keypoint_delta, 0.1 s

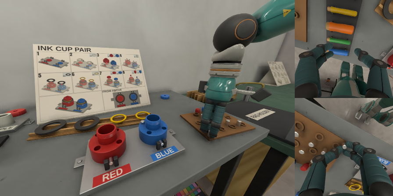R 177 179 234, -3 100 -5, -61 -6 -79, 1, tips 0 -10 145, 12 11 147, -12 5 145. L -342 95 73, -2 100 -2, 76 2 65, 53, tips 0 36 146, 12 -35 146, -12 -35 146. Base. Head -23 20. Camera 209, 0 34 94, 100 0 0

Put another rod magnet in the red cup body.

R500497500497500496503500504t500505497i500492497m500500500 L500500500497500497503500503t500501500i500499500m500500500 B500500500 E501500
